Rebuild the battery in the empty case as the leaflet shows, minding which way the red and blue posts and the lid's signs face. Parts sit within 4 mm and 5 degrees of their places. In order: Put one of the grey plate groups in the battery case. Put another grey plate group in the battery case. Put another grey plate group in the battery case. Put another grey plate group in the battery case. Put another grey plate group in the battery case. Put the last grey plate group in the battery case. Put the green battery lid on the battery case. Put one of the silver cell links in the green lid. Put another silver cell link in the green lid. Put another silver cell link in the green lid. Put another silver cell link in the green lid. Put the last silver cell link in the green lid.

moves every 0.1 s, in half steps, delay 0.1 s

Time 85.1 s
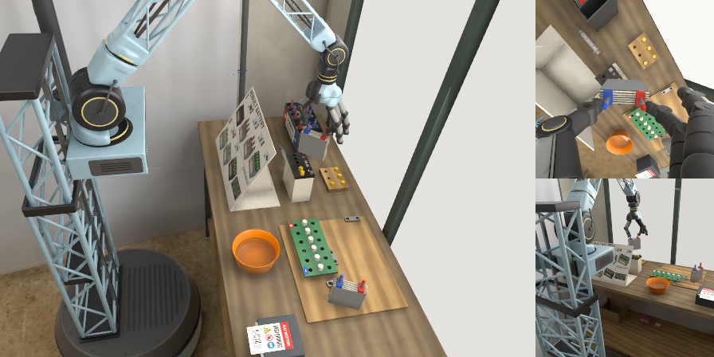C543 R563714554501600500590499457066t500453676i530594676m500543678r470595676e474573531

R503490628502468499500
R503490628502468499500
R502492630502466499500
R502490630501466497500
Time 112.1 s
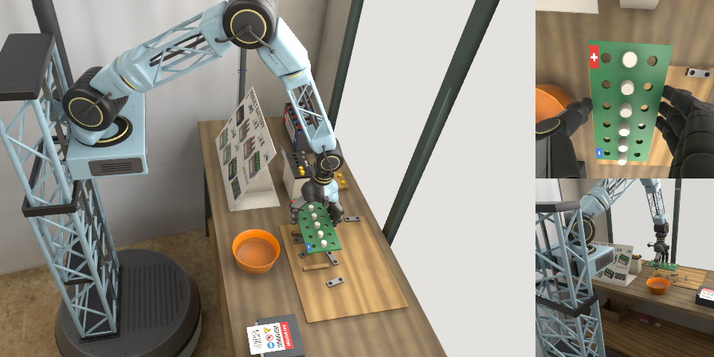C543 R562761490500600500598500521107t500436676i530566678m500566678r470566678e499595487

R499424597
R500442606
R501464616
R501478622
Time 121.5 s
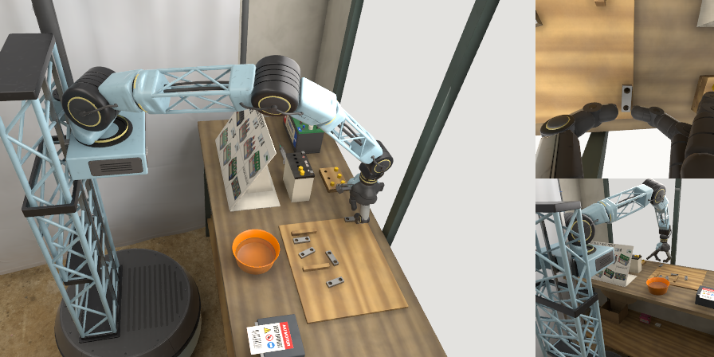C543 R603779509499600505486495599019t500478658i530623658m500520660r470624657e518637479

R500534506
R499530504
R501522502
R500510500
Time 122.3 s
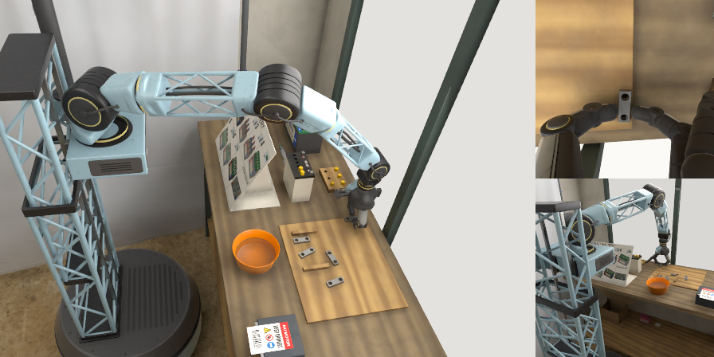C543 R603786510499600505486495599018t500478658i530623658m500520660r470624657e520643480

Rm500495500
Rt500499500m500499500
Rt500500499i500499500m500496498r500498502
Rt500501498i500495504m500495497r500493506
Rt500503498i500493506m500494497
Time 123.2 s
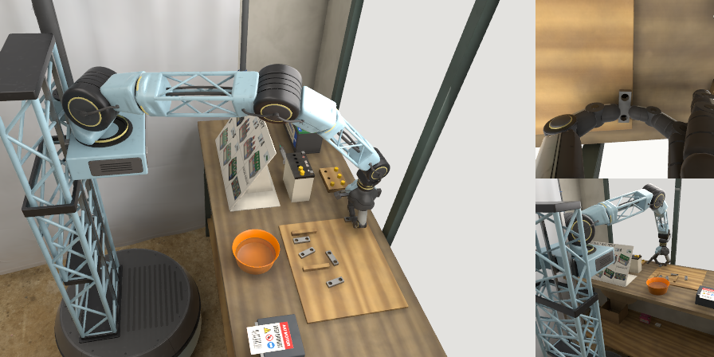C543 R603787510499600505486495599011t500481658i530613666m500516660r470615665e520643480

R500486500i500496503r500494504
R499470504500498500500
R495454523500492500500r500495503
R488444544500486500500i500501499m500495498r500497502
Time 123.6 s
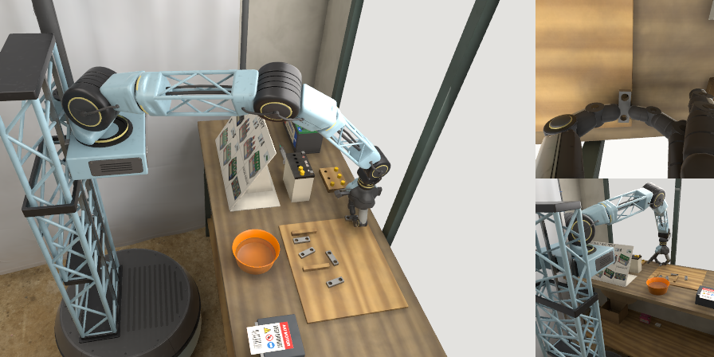C543 R603784511499600505486495599011t500481658i530610669m500516660r470607670e519641480

R481446574500476500500
R476448597500468500500e494462538
R471452613498464501500i500498501e495466546
R468454618498462501500
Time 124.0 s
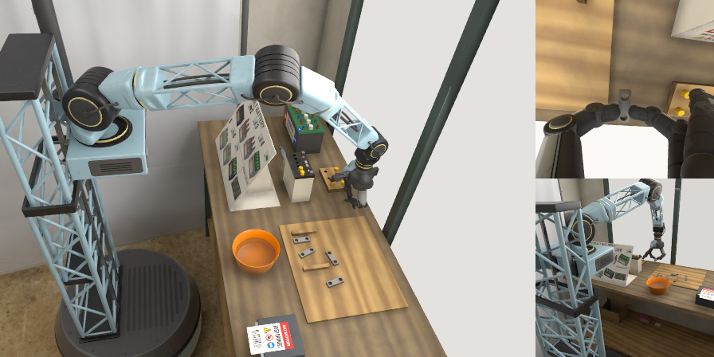C543 R600773525499600505470495595011t500481658i530610669m500516661r470604672e518632485

R469454620500460500500i500496502
R469456620500460500500i500496502
R469454620500462500500i500496502
R471452620500462500500i500495502
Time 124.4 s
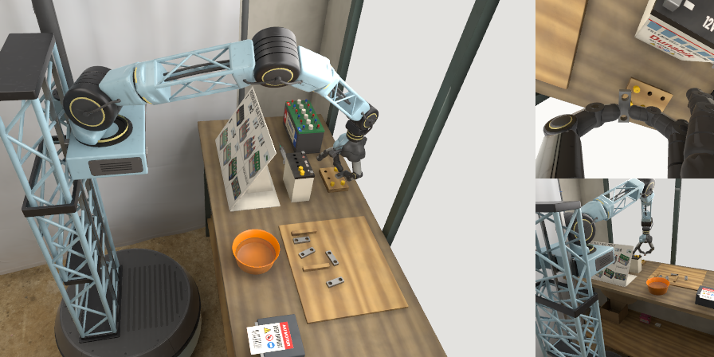C543 R593763550498600503444496583011t500481658i530606671m500516661r470604672e516626497

R469456620500460500500
R469462620500460500500
R468470623500460500500
R469478625500460500500
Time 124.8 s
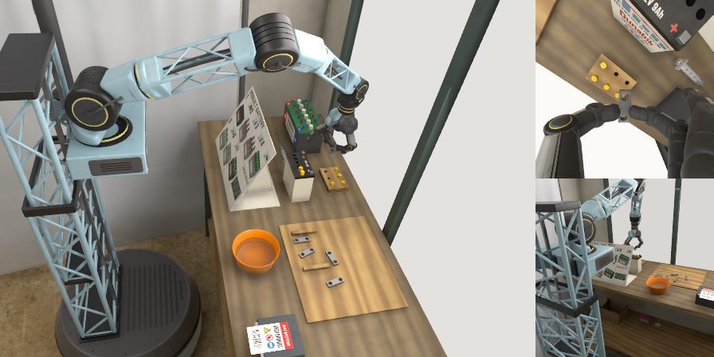C543 R587754575497600502422496563011t500481658i530601673m500516661r470604672e515623510

R469486627500460500500e499528570
R469494627501458502500
R467498625501458502500
R467498627500460500500
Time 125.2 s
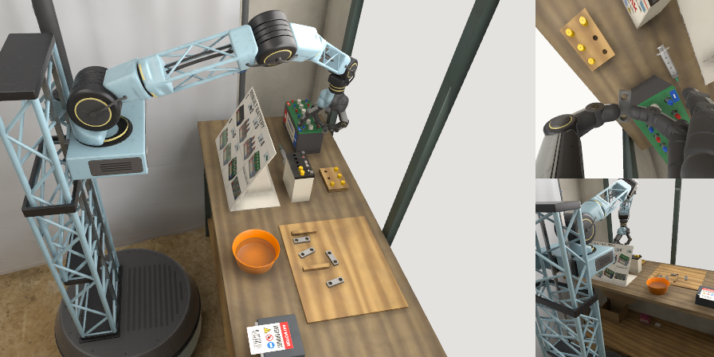C543 R580751602496600501407496537011t500481658i530601673m500516661r470604672e514629525

R467498627500460500500
R467498627502458499500
R468498623502460499500
R470498618502462499500
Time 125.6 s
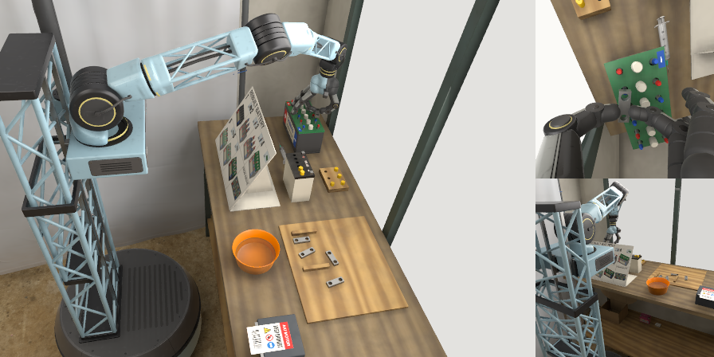C543 R574751629495600500400495507011t500481658i530601673m500516661r470604672e511638544

R475502599500468500500
R482508576500474500500
R488508546502484499500
R493508523502492499500
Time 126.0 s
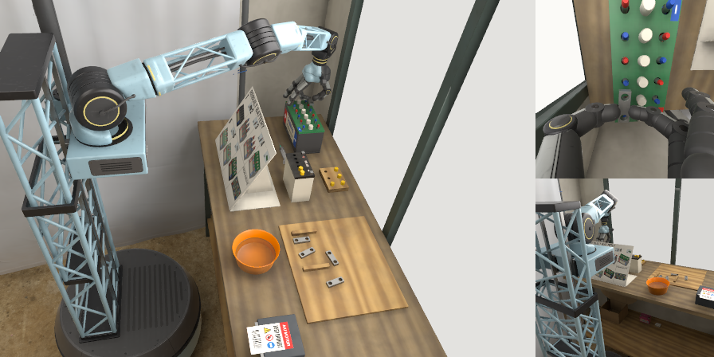C543 R568751650494600498402494483011t500481658i530601673m500516661r470604672e505650563

R498504507
hold
hold
hold
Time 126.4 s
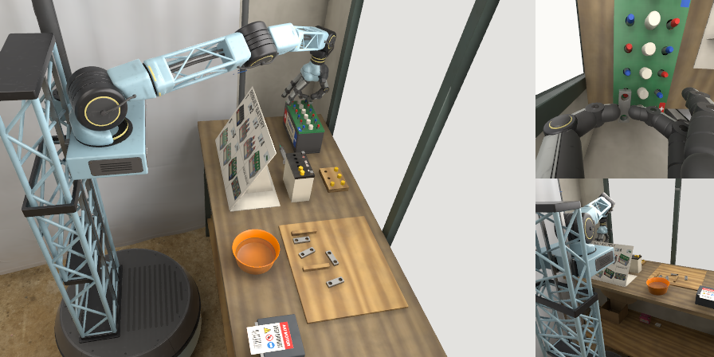C543 R567753654495600499402494479011t500481658i530601673m500516661r470604672e504653566

hold
hold
R500498500
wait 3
R498502501
R497504503
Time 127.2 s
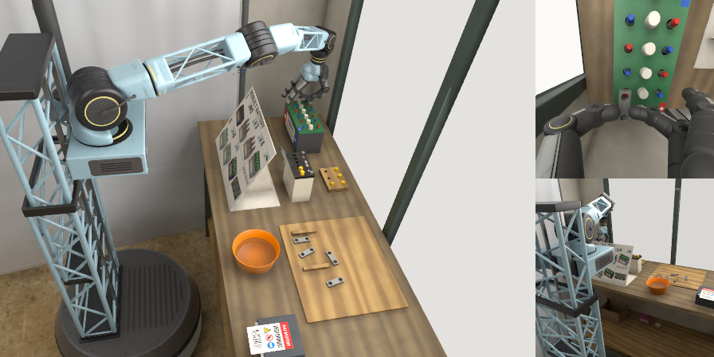C543 R567752654495600499402495479011t500481658i530601673m500516661r470604672e504653565

R496504506
R497504503
R496508501
R498512501
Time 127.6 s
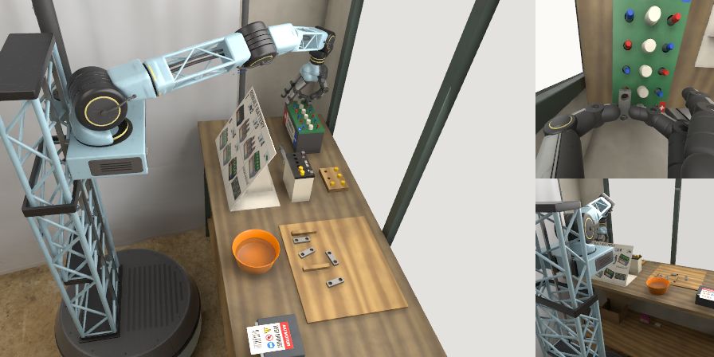C543 R567753655495600499402495479011t500481658i530601673m500516661r470604672e503654566

R500516500
R500516500
R499514498
R500512500
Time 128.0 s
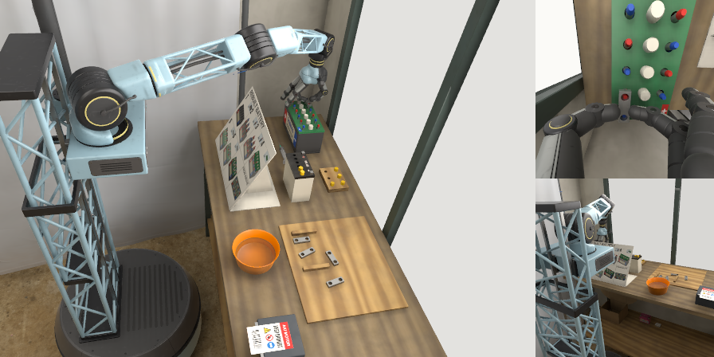C543 R567757655495600499402494479011t500481658i530601673m500516661r470604672e503656567

R500508500
R500504500t500502499i500499501m500496498
Rt500501499i500500501m500499499
Rt500499500i500500499m500501500
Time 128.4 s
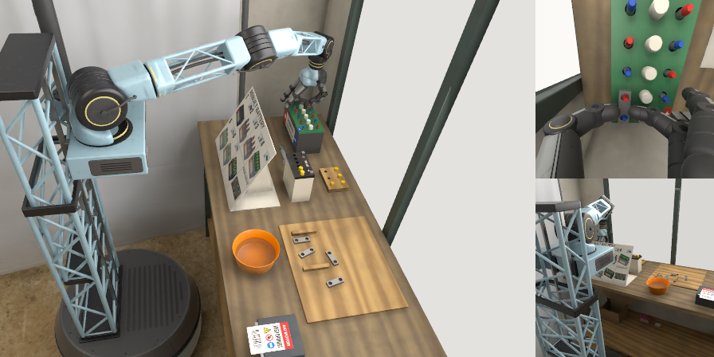C543 R567759655495600499402495479011t500481658i530601673m500516661r470604672e503657567

Ri500500499
Rt500498500m500502500
Ri500510495m500503500r500508494
Ri500512493r500513491
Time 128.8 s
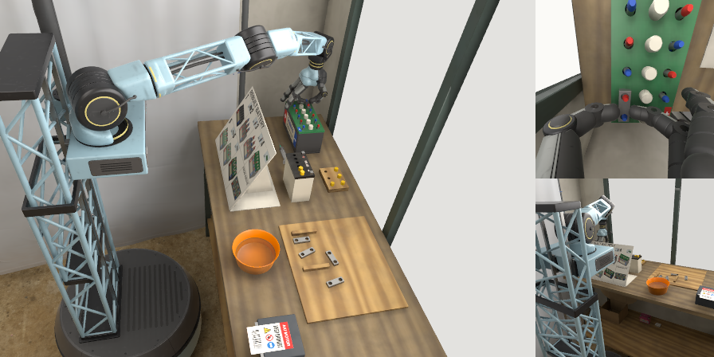C543 R567759655495600499402495479013t500480658i530600673m500517661r470604672e503657567

Ri500517489r500514490
Ri500515490r500512491
Ri500512492r500508493
Ri500506495r500506495
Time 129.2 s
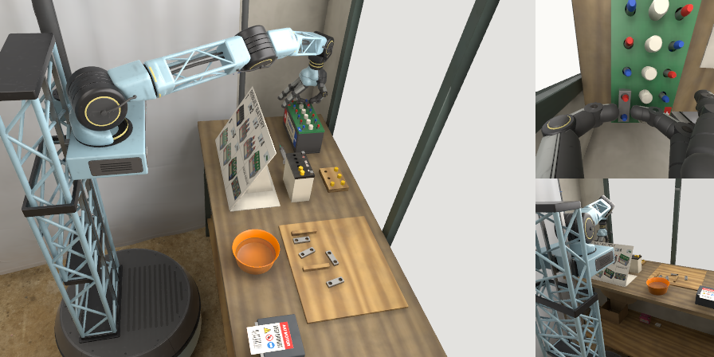C543 R567759655495600499402495479016t500479658i530618662m500519661r470619662e503657567

Rm500500499
hold
R499498498i500501499
R499486498
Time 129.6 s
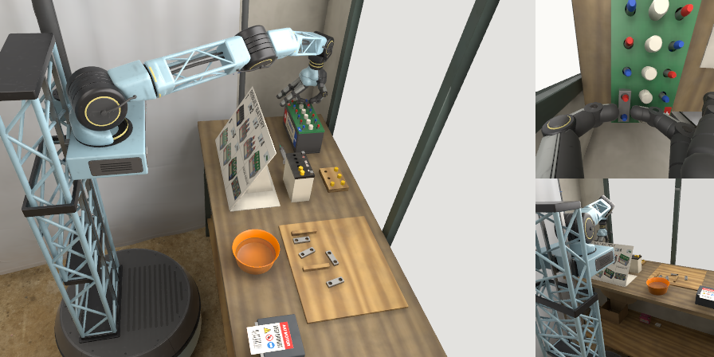C543 R567759655495600499402495479016t500479658i530624657m500519660r470625657e503657567

R499472492500502500500t500499500m500501500
R499456473500506500500e516452461
R499450448500510500500
R499452416500514500500t500499500
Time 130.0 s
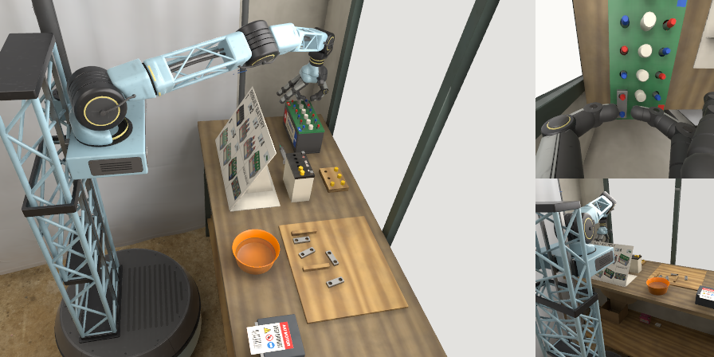C543 R566752651495600499402495482018t500479658i530624657m500520660r470625657e505651563

R496460396500518500500
R494466382501522502500
R495470373501524502500
R495470368499524503500e508422392
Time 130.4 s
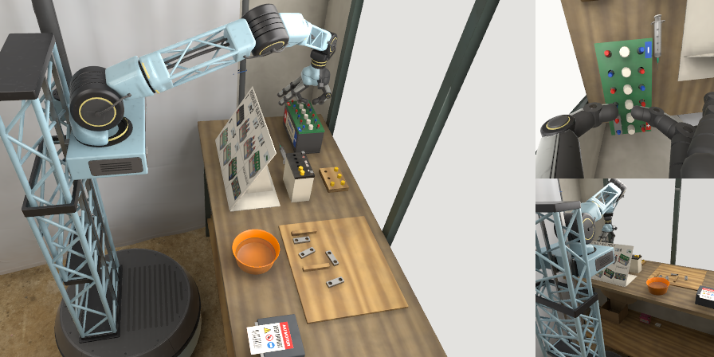C543 R565744629496600500400496496018t500478658i530624657m500520660r470625657e510631543

R494470369499524503500
R494472371499524503500
R496472370500524500500
R496472370500524500500
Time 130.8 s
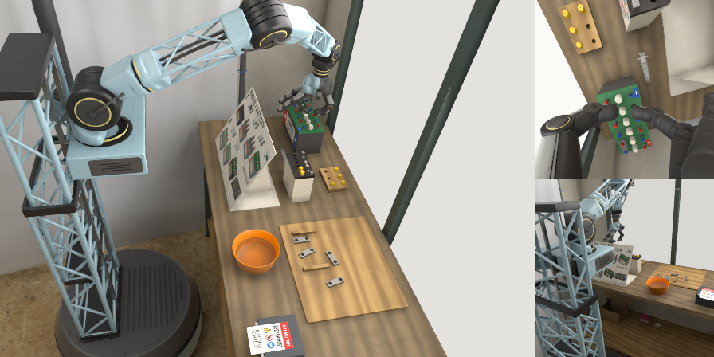C543 R564739602496600501401496513018t500478658i530624657m500520660r470625657e509614522

R494472369499524503500
R494472371499524503500
R497472372499524503500
R496472370499524503500e467454416
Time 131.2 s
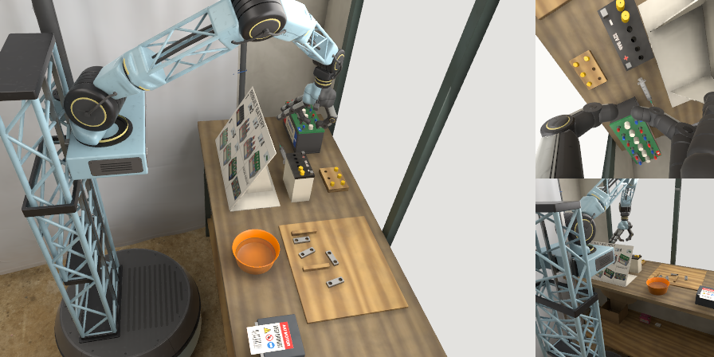C543 R563733574496600502405496531018t500478658i530624657m500520660r470625657e504600503

R494472371499524503500e463456417
R494472371500524500500e459456423
R495472373500524500500
R494474371499524503500
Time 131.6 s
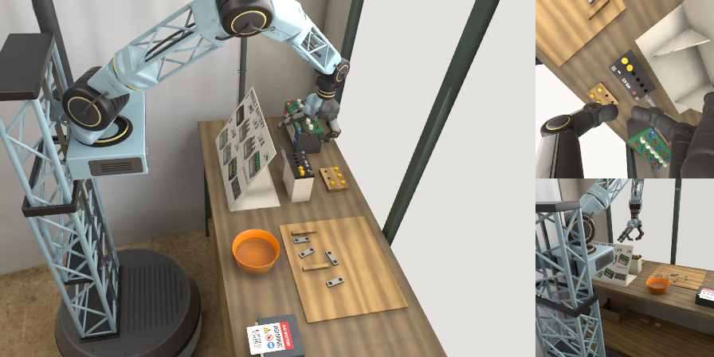C543 R562727547497600503412496547018t500478658i530624657m500520660r470625657e496590486

R496478370499524503500
R496484370498524501500
R494490371500524500500
R494508377501522502500
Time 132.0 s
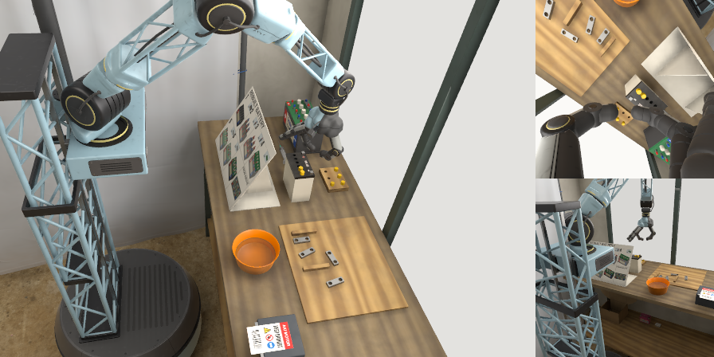C543 R561723520497600503422496562018t500478658i530624657m500520660r470625657e486583472

R497530385501522502500
R497562398498520501500
R495584411498516501500
R496600421500514500500
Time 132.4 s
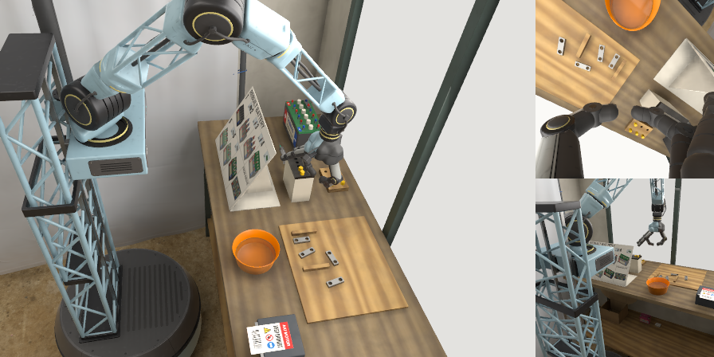C543 R560731496497600504432495573018t500478658i530624657m500520660r470625657e483583461

R498608427500514500500
R497610429500514500500
R496608432499512498500
R497604436499512498500
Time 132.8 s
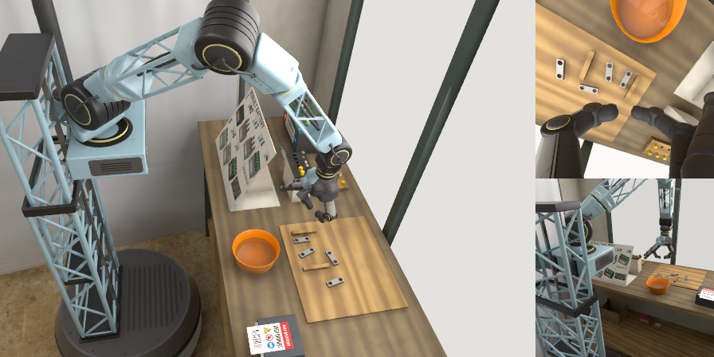C543 R559754481496600505440494580018t500478658i530624657m500520660r470625657e490595453

R497598442499510498500
R498586458498508501500
R497572473498506501500
R500550487
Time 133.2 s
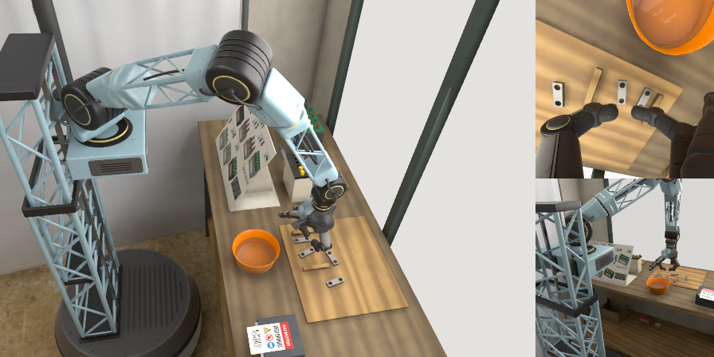C543 R559774470496600505446494584018t500478658i530624657m500520660r470625657e496609448

R498532494499500498500
R500514500
hold
R501500502
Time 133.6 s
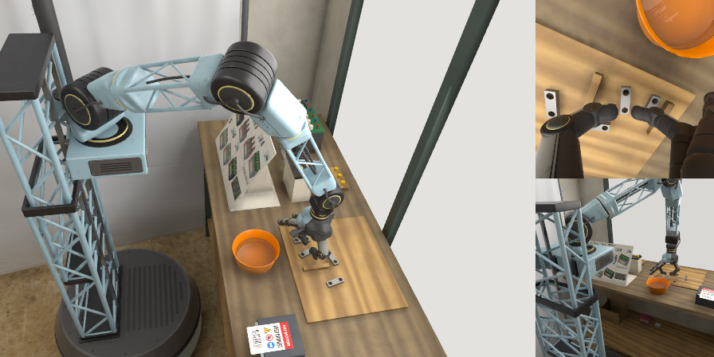C543 R558780469497600505446494584018t500478658i530624657m500520660r470625657e499614447

hold
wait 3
R501506502
R499516503
R499524504500502500500
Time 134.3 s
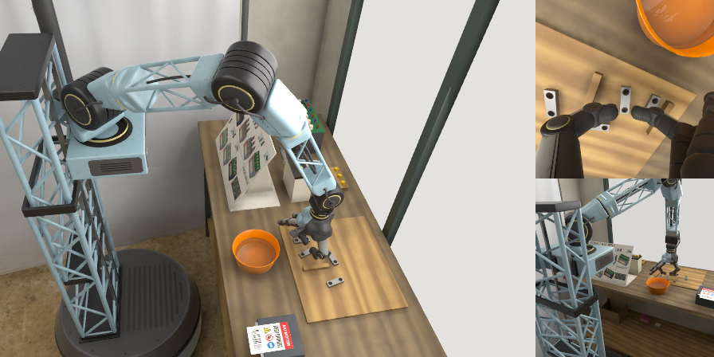C543 R558780469497600504446495584018t500478658i530624657m500520660r470625657e500615447

R499528504
R501524502
R500518500
hold
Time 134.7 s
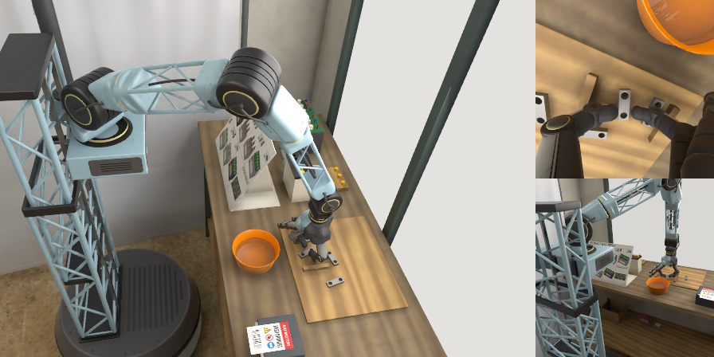C543 R558786470497600504447495584018t500478658i530624657m500520660r470625657e502619448

R498502501
Rt500502500m500499500
R500500500t500505500m500495500
hold
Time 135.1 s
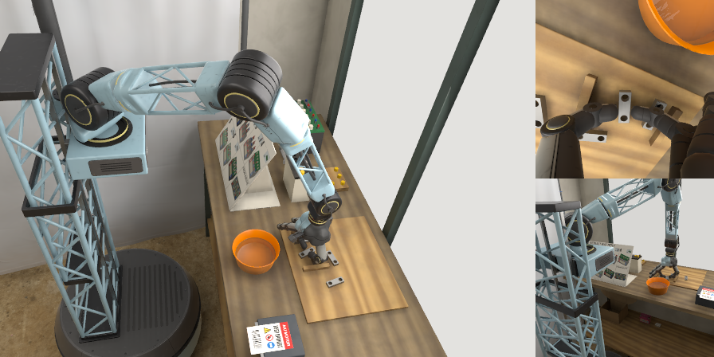C543 R558787469497600504447495584018t500478658i530624657m500520660r470625657e502619448

Rt500504500m500495500
Rt500501500m500499500
Rt500500499i500498502m500497498r500499501
R500502500t500501498i500493506m500495497r500495505
Ri500493506r500491507
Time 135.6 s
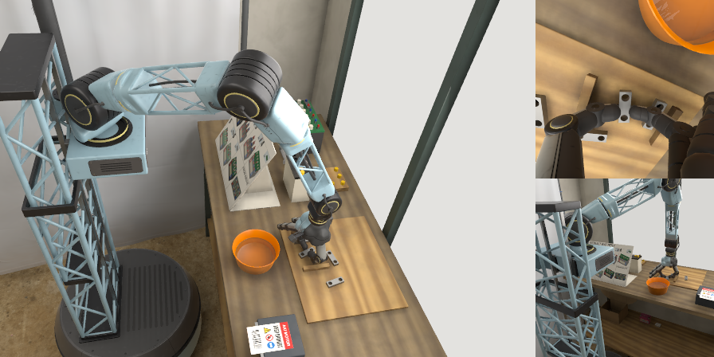C543 R558787469497600504447495584011t500482658i530624657m500516660r470625657e502619448

Rt500503499i500492506m500495498r500492507
Ri500492506r500492506
Ri500492506r500492506
R500498500i500492505
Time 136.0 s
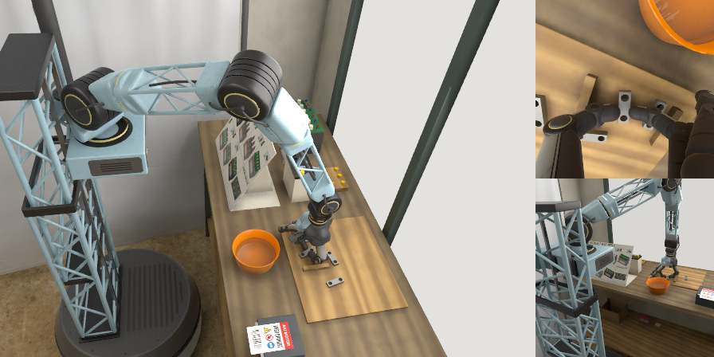C543 R558787469497600504447495584011t500481658i530615665m500516660r470615665e502619448

R499486503i500492505r500494504
R499466504
R501438515500496500500i500494504
R503414527500494500500
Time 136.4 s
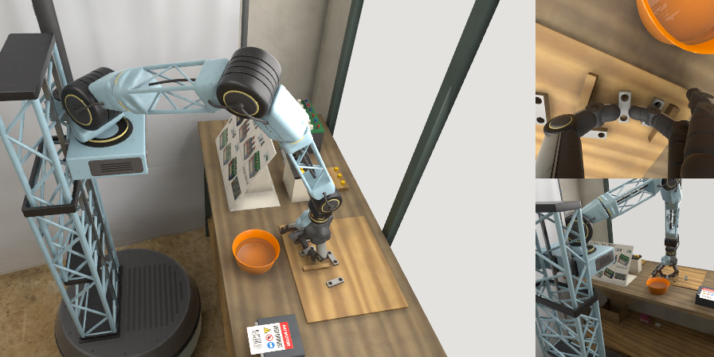C543 R558784470497600504447495584011t500481658i530606671m500516660r470608670e501617449

R504396543500490500500r500498501
R504386556500488500500
R505384564500486500500i500500499r500498501e463430523
R504386566500486500500i500501499r500498501e463436523
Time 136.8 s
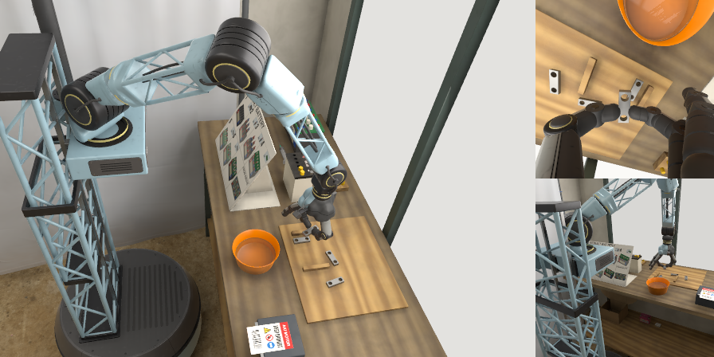C543 R559763478498600504441495581011t500481658i530602674m500516660r470605671e494602452

R505388566501486502500i500500499m500495498r500498501
R505388566501486502500i500499501r500498501
R505392566501488502500
R503402564500488500500r500498501
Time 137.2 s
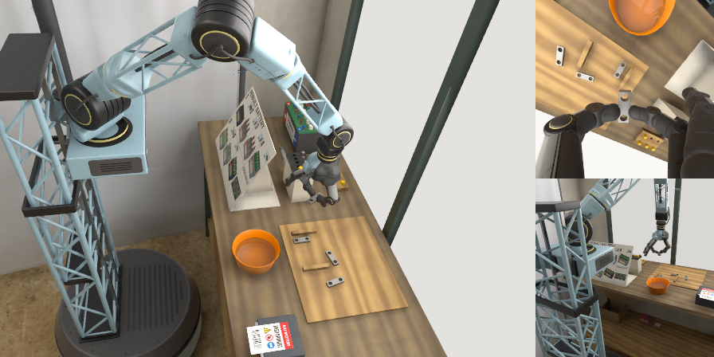C543 R560739492497600504433495574011t500481658i530601673m500516660r470603672e486589458

R504426568500486500500
R506450578501482502500
R509478594501480502500i500500499r500498501
R510498611500478500500
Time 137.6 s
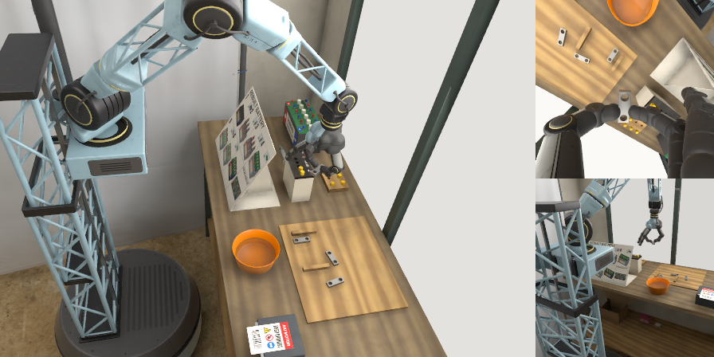C543 R561723507497600503426496567011t500481658i530600674m500516660r470602673e482581465

R508512622500474500500
R508518628500472500500
R510524628500474500500
R510528628499474498500
